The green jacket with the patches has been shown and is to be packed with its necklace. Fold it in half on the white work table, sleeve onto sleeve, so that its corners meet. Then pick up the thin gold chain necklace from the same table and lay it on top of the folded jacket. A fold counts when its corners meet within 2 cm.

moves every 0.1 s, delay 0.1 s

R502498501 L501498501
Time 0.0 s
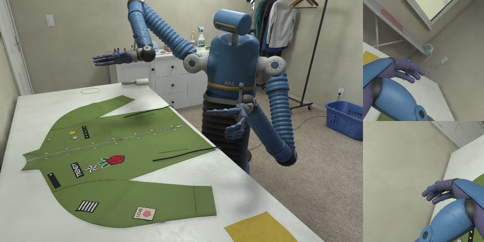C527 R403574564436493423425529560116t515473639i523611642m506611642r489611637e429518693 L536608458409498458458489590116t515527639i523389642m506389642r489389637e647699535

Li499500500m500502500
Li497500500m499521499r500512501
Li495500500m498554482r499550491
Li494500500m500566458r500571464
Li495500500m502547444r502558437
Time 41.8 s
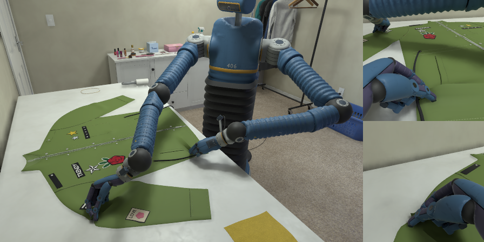C527 R429670402480570432404500529000t519534645i516551638m507537567r490536558e473616553 L518669500463574556584501555000t518456644i514441641m506463567r491464558e678617507

Re507487492
Re508488492
Re509489492
Re510489492
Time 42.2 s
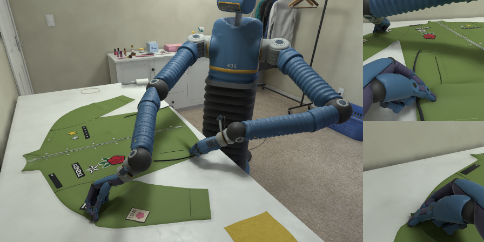C527 R429670402480570431404500529000t519534645i516551638m507537567r490536558e471611552 L518669500463574556584501555000t518456644i514441641m506463567r491464558e678617507

Re511490492
hold
hold
Rt500545488
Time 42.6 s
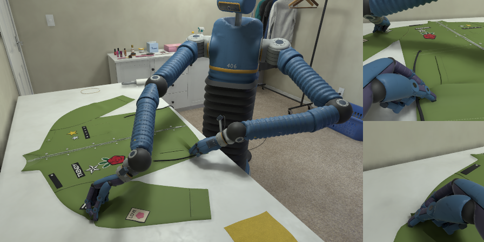C527 R429670402480570432404500529000t519534645i516551638m507537567r490536558e470606551 L518669500463574556584501555000t518456644i514441641m506463567r491464558e678617507

hold
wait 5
R496495508 L498497505
R493486514 L497493509499500499500
R489474521e465486517 L495486513498500498500
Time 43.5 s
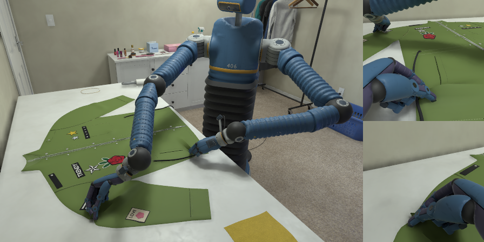C527 R428669403480571432404500529000t519535645i516551639m507537567r490536558e467605552 L518669501463574556584501555000t518456644i514441641m506463567r491464558e677617507

R488463526501500500500t500541489i505468482 L494479516
R486457531i505467481 L494475518498500499500
R485456532t501544487i506465479 L494476519498500499500
R484456532i506464479e464480526 L494475519498500499500e492486494
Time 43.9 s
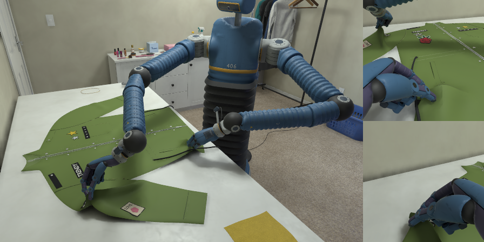C527 R423654414479571433404500529000t519536645i516552639m507537567r490536558e448597562 L516661507464576554584501555000t518456644i514441641m506463567r491464558e677612505

R484455531501500499500e468478525 L493476519499500498500
R485455532t501544487e470479527 L493476519499500498500
R485456533i507462478e472481527 L494476520498500499500
R484456533e474482528 L494475519498500499500
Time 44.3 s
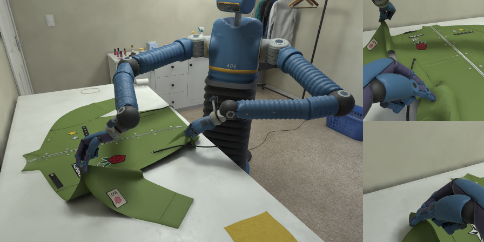C527 R416637427480571433404500529000t518537644i515552640m507538566r490536558e432588575 L513652514466578552583500555000t518456644i514441641m506463567r491464558e674606503

R484455533501500500500e477482527 L494475520498500499500
R484456534e478483528 L494476520498500498500
R485456535501500499500e479484529 L494477520498500498500
R484458535501500499500e481485527 L494478521498500499500
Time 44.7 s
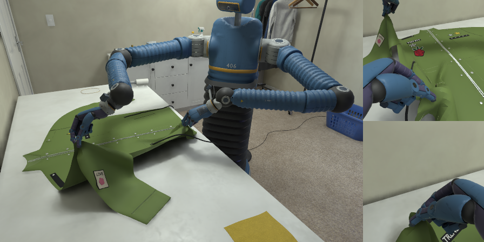C527 R409619440479572433404500529000t518537644i515552640m507538566r490536558e421579588 L510642522467581549583500556000t518456644i514441641m506463567r491464558e671601501

R484458536t502544487e482485528 L493477521498500499500
R483459537501500500500e483486529 L494478521498500498500
R483460538i507461477e484486530 L493478522498500499500
R482461538501500500500 L493479523498500499500
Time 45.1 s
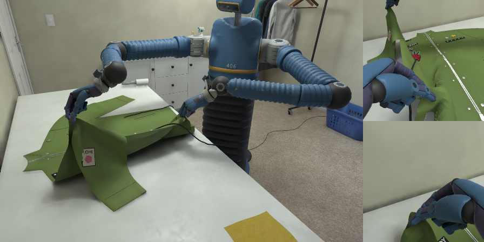C527 R402603455480573434404500530000t518537644i515553640m507538566r490536558e411573602 L506634530469583546583500556000t518456644i514441642m506463567r491464558e665596499

R482464540 L494481523498500498500
R482466541501500499500 L493480523498500498500
R481468542 L493481525497500498500
R480470543501500500500e488491535 L492484526497500498500
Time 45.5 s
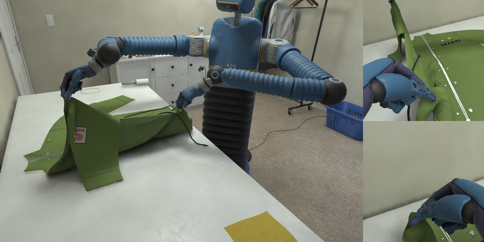C527 R393590472480573435404500530000t518537644i515553640m507538566r490536558e404568617 L503626540471585544583499556000t518456644i514441642m506463567r491464558e658591497

R480473545502500500500 L492486526497500499500
R479477546 L492488527498500499500
R478481547 L492489527498499498500e472490499
R478486548501501499500 L492491529497499498500e471488499
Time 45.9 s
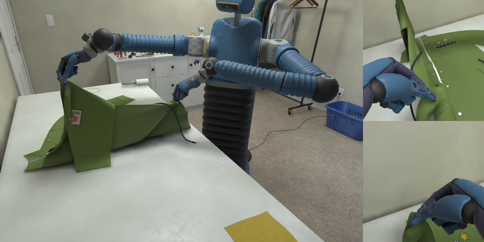C527 R384580490480574436405500530000t518537644i515553640m507538566r490536558e399565634 L499621550473587540583500556000t518456644i514441642m506463567r491464558e649587496

R478490549 L491494529497500498500
R478496550501500500500 L491498529497500498500
R477502550501500500500 L492500528497500498500
R478507548501500500500e499506546 L492503528497500498500
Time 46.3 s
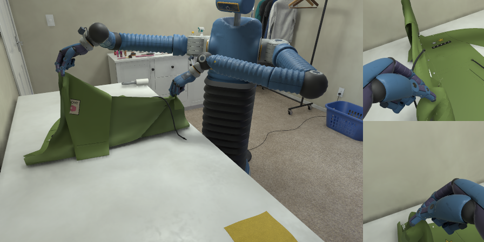C527 R374578511480575437405500530000t518537644i515553640m507538566r490536558e396567654 L494620562476590536582500557000t518455644i514441642m506463567r491464558e636583496

R478511547501500500500 L492506527497500498500
R479516547 L492508527497500498500
R479520546501500499500 L493510526497500498500
R480523544502500499500 L493512526497499498500e468502506
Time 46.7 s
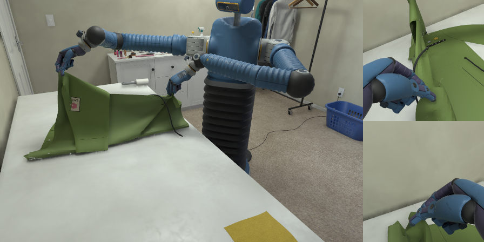C527 R364585530480576438405500531000t518537644i515553640m507538566r490536558e395570674 L490624573478592532582499557000t518455644i514441642m506463567r491464558e624583497

R480525542 L493513524e470502507
R481528541 L493514523498500499500e469505509
R482530540 L494516523498500498500
R482532539501500500500 L494517523497500498500
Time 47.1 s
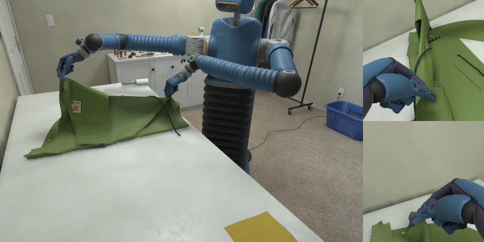C527 R355597548480577439405500531000t518537644i515553640m507538566r490536558e398574693 L486630583480594529582499558000t518455644i514441642m506463567r491464558e612584499

R483533538 L494518522
R483535538501500500500 L494518521498499499500
R483536537 L495519521498499498500
R483537536501500500500 L495519520498500498500e473508512
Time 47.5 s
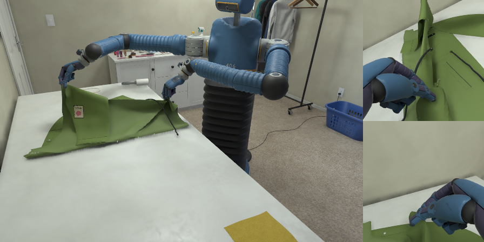C527 R348612563480577440405500531000t518537644i515553640m507538566r490536558e402576708 L483638591482595526581499558000t518455644i514440642m506463567r491464558e601588503

R484537535e510503523 L494519520498500499500e474508512
R484538534e509504521 L495520520498500499500e474512513
R484539534501501500500 L496521519498500499500e478526514
R484540534 L496521519498500498500e480541517
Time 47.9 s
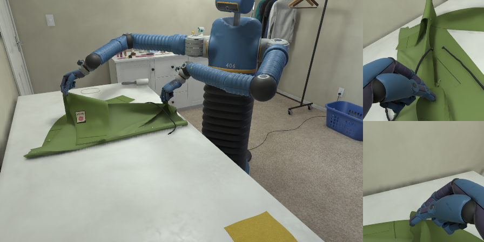C527 R341629578481578440405500531000t518537644i515553640m507538566r490536558e407577719 L480647600484596523581499558000t518455644i514440642m506463567r491464558e591592507

R485538533 L495521519498499498500e482547519
R485540534 L495522519498499499500e484549521
R484539533t501545487 L496521519498500499500i508547474e486547522
R484539532501500500500i507460476 L497521518498500499500e489547523
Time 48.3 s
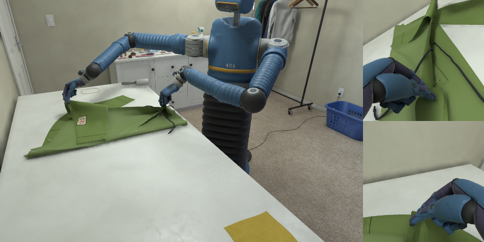C527 R334646591480578441405500532000t518537644i515553640m507538566r490536558e410576727 L477657607486597520581499559000t518455644i514440642m506463567r491464558e585609514

R486537530 L497520517498500499500e490545525
R488531526 L497517514498499499500e493543524
R490525522 L498515512t501463487e495540523
R491519517501500500500 L500512510499500499500e497533520
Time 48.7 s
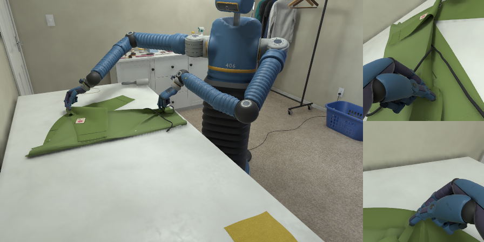C527 R329661602481579441405500532000t519537644i515553641m507538566r490536558e412576730 L475664613487598517581500559000t518454644i514439642m506463567r491464558e581627523

R493514513t501545487 L501510507e498525516
R495506507 L502508504e499515510
hold
hold
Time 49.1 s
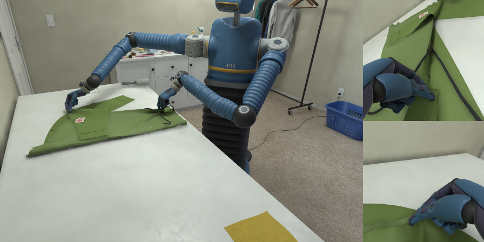C527 R327666606481579442405501532000t520537644i515553641m507538566r490536558e413576730 L474666615487598516581501559000t517454643i514438642m506463567r491464558e581636528

hold
hold
L503504500501499498500
hold
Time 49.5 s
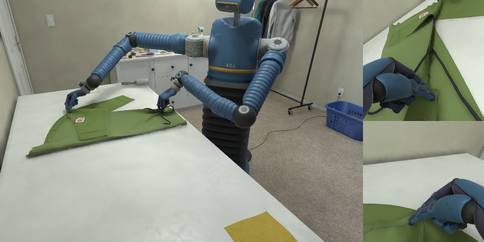C527 R327666606481579442405501532000t520538644i515553641m507538566r490536558e412576730 L474666615487598516581501559000t517454643i514438642m506463567r491464558e581636528

hold
hold
hold
hold
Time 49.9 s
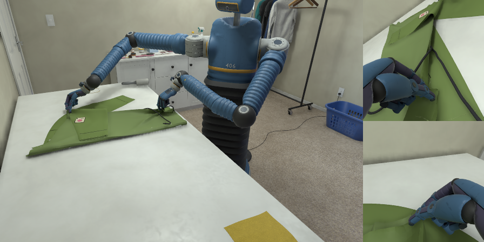C527 R327666606481579442405501532000t520538644i515553641m507538566r490536558e412576730 L474666615488598516581501559000t517454643i514438642m506463567r491464558e581636528

hold
R498497500 L501501500500500498500e498507506
R499496498 L499498500499500497500e495511511
R499495495 L496494501497499496500e489512516
R500495493 L494490502496499495500e482503515
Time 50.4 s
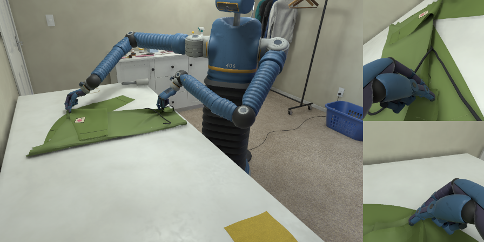C527 R327666606481579442405501532000t520538644i515553641m507538566r490536558e412576730 L473666615489598515581500559000t517454643i514439642m506463567r491464558e580638530

R500497492500500501500 L493490504495499495500i508549473
R500499492 L493492505495499496500
R500500493 L495494505496500497500
R501500496 L497495504498500498500
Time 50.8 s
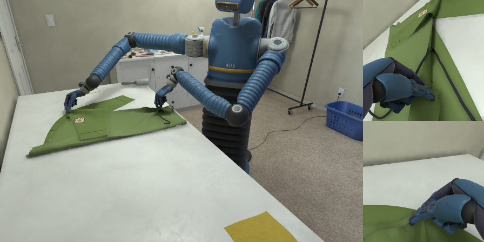C527 R327665603480579442405500532000t520538644i515553641m507538566r490536558e411577728 L470663616495600508580499560000t517454643i514439642m506463567r491464558e573637534

R501499498 L499497502
L501498502500500499500
L501499501
hold
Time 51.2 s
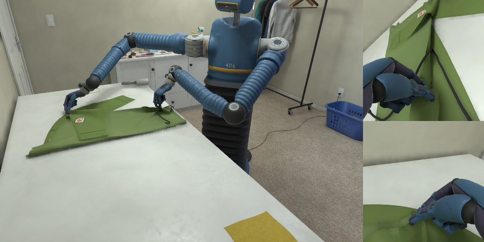C527 R328666601480579442405500532000t519538644i515553641m507538566r490536558e411577727 L469662617497600507580498560000t517454643i514439642m506463567r491464558e570635536

hold
hold
hold
hold
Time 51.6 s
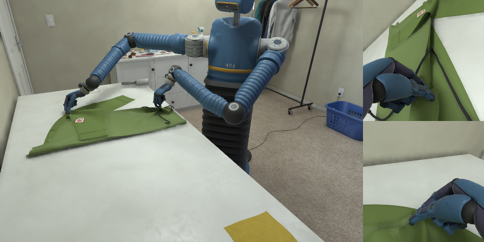C527 R327666601480579442405500532000t519538644i515553641m507538566r490536558e411577727 L469662617498600507580498560000t517454643i514439642m506463567r491464558e570635536

hold
hold
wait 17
R503488495 L503494498500500501500
R505477490 L505489495501500501500
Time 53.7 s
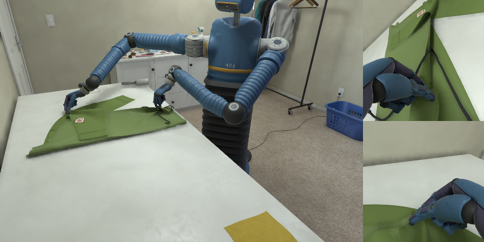C527 R328666601480579442405500532000t519538644i515553641m507538566r490536558e411577727 L469662617498600507580498560000t517454643i514439642m506463567r491464558e570635536

R508466484 L506484491502500502500
R510459480 L507481488502500502500
R513454475500499501500e496503493 L508479486503500502500e508493489
R514453473 L508479486503500502500e508483484
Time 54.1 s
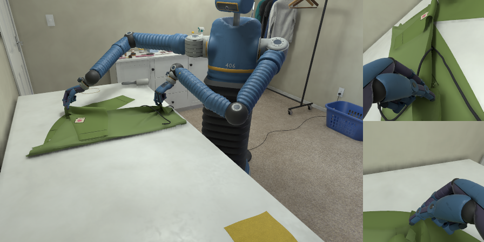C527 R330654595480579442405500532000t519538644i515553641m507538566r490536558e411576727 L471656613495600509580499560000t517454643i514439642m506463567r491464558e573635533

R514453471 L508479484503500503500e509472478
R514454469 L508479483503500503500e510466476
R516456467 L509480482503500502500e512468477
R516457467 L508479481503500502500e513476481
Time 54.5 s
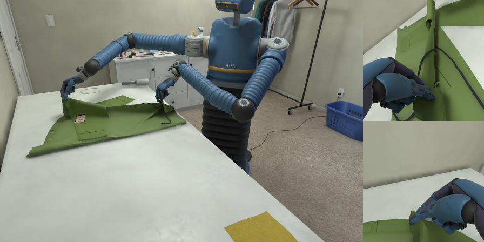C527 R336635583480579442405499532000t519539644i515553641m507538566r490536558e408577723 L473648607491599513581499559000t517454643i514439642m506463567r491464558e578624523

R516458466 L508480481503500503500e515477482
R517460465 L508482480503500503500e517471480
R517461463 L509482479503500503500e519465479
R518463462499500500500 L509483478504500502500e520467481
